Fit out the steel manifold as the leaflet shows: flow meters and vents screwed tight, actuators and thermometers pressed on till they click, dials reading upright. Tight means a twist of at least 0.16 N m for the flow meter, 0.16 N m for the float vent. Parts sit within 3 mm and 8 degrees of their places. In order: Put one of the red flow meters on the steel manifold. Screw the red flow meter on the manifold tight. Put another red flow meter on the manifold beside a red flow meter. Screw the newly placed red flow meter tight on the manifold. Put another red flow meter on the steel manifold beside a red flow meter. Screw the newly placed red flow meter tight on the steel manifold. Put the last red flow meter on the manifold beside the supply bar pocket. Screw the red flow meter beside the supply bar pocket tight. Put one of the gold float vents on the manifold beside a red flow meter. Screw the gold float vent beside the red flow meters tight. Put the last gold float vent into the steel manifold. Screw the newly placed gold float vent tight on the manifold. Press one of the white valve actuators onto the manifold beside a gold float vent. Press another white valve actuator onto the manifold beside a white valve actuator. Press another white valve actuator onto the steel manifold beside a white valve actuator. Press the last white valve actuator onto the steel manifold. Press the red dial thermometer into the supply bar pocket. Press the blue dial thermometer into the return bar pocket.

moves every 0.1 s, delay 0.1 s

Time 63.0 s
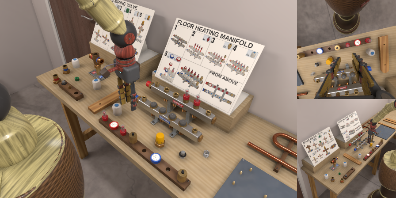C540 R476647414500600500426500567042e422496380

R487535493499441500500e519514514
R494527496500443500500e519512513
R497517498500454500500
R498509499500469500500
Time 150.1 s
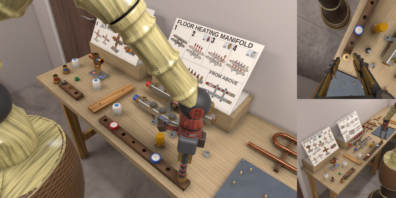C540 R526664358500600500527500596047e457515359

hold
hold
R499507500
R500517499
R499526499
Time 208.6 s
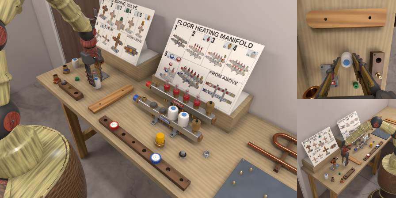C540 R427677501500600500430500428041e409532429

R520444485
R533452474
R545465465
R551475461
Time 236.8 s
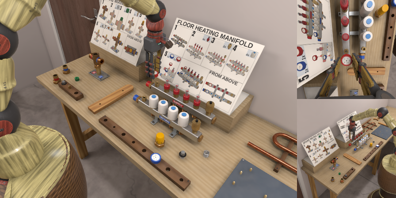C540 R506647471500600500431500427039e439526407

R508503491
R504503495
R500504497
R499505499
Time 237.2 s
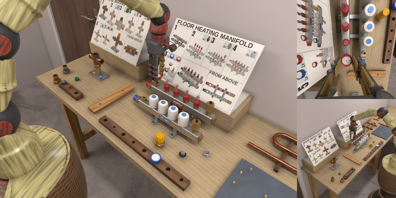C540 R509648469499600500431500427039e441526407

R498506499
R499506499
R499507499
R499508499
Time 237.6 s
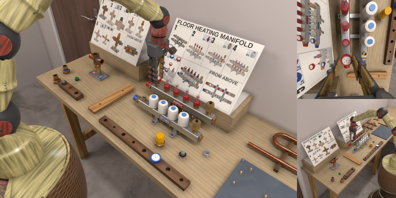C540 R509651469500600500431500427039e442528407

R498510499
R498511499
R498509499
R498510499
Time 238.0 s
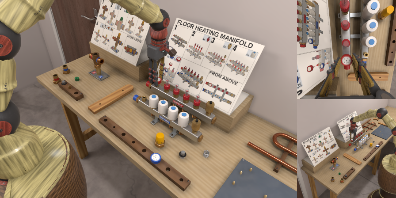C540 R509654469500600500431500427039e443529408

hold
hold
R498503499
R498500499
R498498499
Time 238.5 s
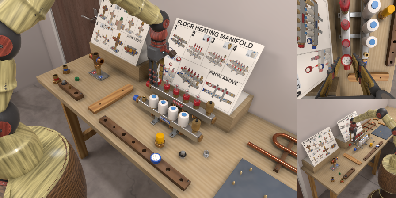C540 R509655469500600500431500427039e443529408

R498497499
hold
hold
hold
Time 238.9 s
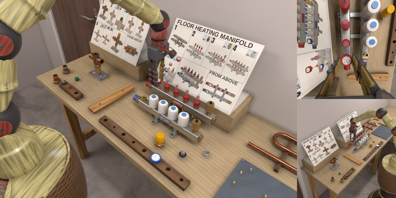C540 R509655469500600500431500427039e443529408

R498498499500499500512
R498500499
R498500499500500500500
hold
hold
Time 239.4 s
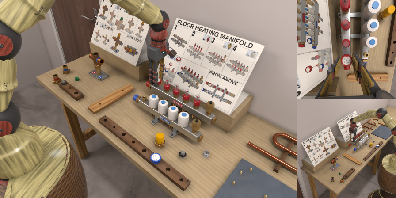C540 R509655469500600500432500427040e443529408

hold
hold
hold
hold
R499489500
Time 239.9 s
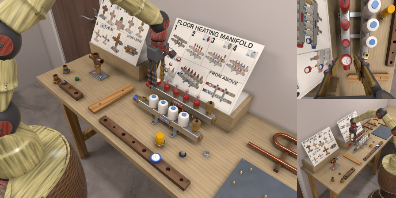C540 R509655469500600500432500427051e443529408

R499478499500500500503
R499464494
R497458485
R497463465
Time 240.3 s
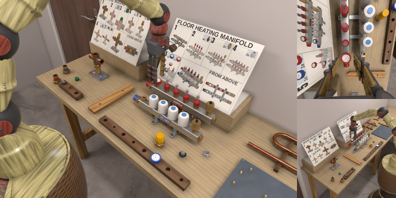C540 R509646468500600500432500427052e441526406

R496476446
R496489434
R496495432
R497499432
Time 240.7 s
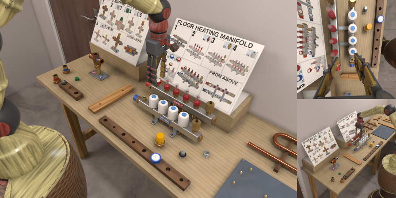C540 R507637446500600501432501427054e434517393

R497501432
R496504431
R496507431
R496513432
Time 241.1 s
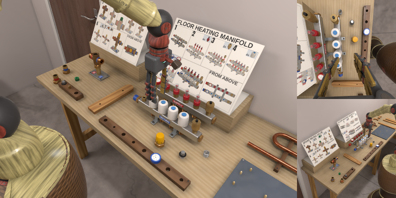C540 R506638419500600501432501427054e428512380

R496518434
R496527438
R497536443
R497547452
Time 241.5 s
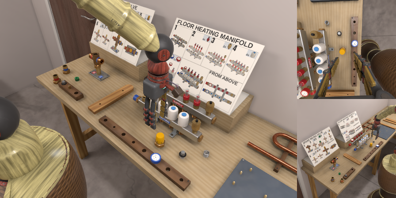C540 R505647393500600501432501427054e426511371

R497553463499501500500
R498550477
R499541488
R499528495
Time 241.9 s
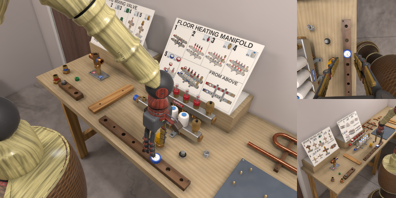C540 R505667380499600501431500428054e436517368

R498517498499500499500
R499506499
hold
hold
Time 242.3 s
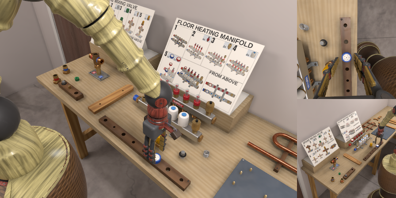C540 R504674380500600500431500428054e441521369

R498509500
R498518500
R498520500
R499513500500500499460
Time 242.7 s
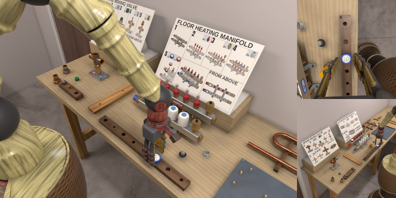C540 R504680380499600500431500428054e445524370

R499506500500500499460
R498501499500500499460
hold
hold
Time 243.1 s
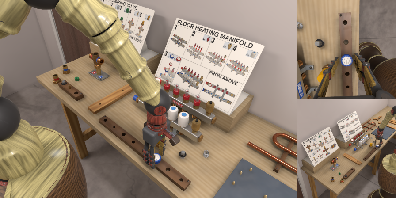C540 R504682380500600500431500428051e446525370

R499499500500500500460
R499499500500500500460
hold
hold
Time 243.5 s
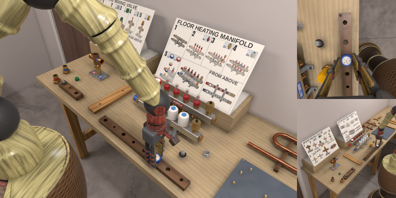C540 R504682380500600500431500428040e446525370

hold
hold
R499490500
R499479500
R498457502
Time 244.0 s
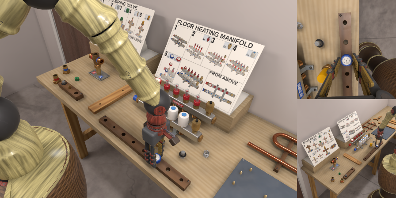C540 R504682380500600500431500428039e446525370

R497437505
R494437516
R493443529
R491452545
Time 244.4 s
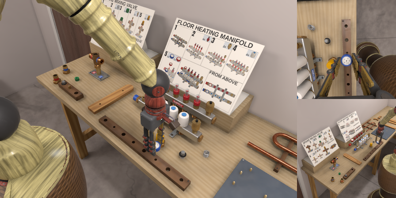C540 R503662382501600500431501428038e433515369

R489462555
R486472561
R485479563501500501500
R484486565
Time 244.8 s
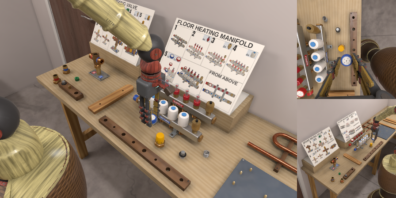C540 R499646406501600499431500428038e423510375

R484490566
R484494566
R484498566
R485505565
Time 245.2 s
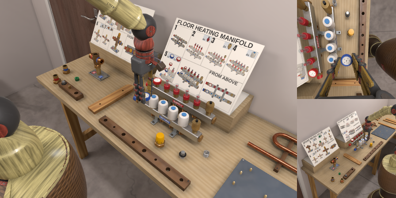C540 R494643429500600499431499428038e423511383

R486513561
R489521547
R492525531
R495521514
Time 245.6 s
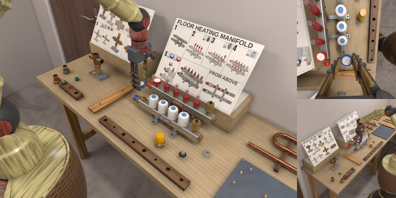C540 R489648453500600498431499428038e427516395

R498514504
hold
R499501499
hold
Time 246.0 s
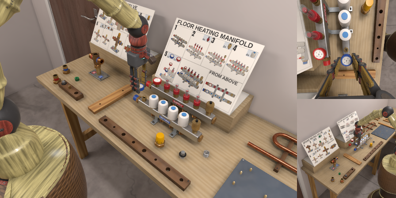C540 R488655457500600500431500428038e430519399

hold
R502500497
R505501494
R509502490
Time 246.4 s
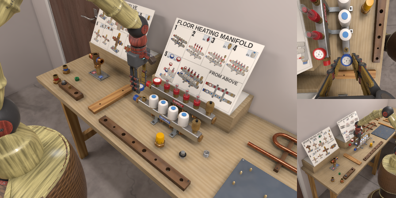C540 R488655457500600500431500428038e430520399

R511503489
R509504490
R505505494
R501505497
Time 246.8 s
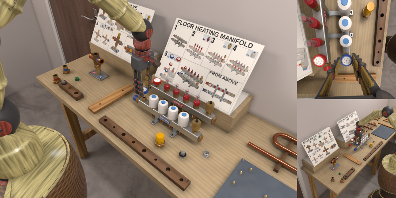C540 R493657453500600500431500428038e433521398

R499506499
R498506499
R498507499
R499508499
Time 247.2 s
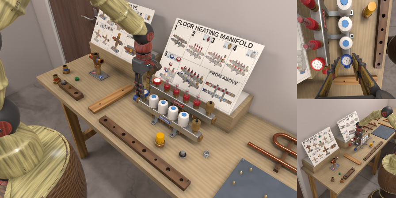C540 R493660453500600500431500428038e434522399

R499509499
R499511499
R499510499
R499510499
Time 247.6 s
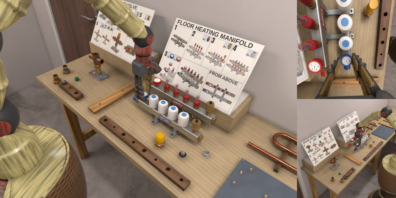C540 R493663453500600500431500428038e435523400

R499510499
hold
hold
R499505499
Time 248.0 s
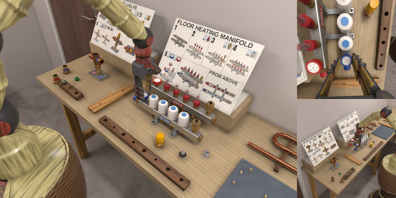C540 R493664453500600500431500428038e436524401

R499502499
R499500499
R499499499
hold
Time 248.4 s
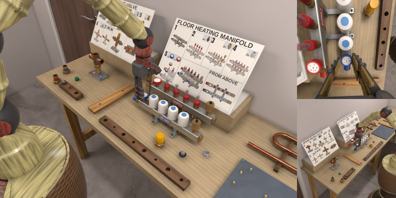C540 R493664453500600500431500428038e435524401

hold
R499499499500500500513
R499500499
hold
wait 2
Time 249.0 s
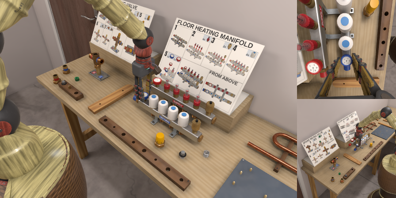C540 R493665453500600500431500428042e435524401

hold
hold
hold
hold
R499489500
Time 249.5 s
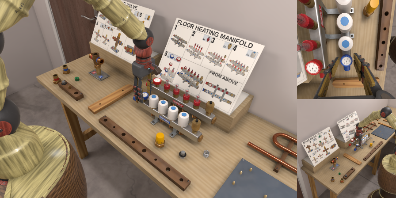C540 R493665453500600500431500428052e435524401

R499477500
R499458500
R495445498500500500539
R487436497
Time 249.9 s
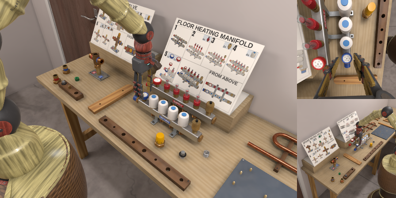C540 R493657453500600500431500428052e432520398

R474438495
R458450493
R445466491
R445482491
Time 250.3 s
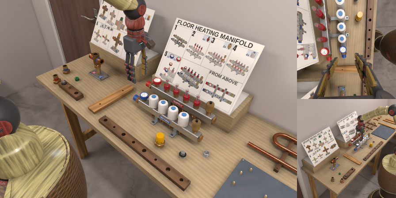C540 R484633451501600500431501428064e419510388

R453492493
R470501495
R486506497
R496506498
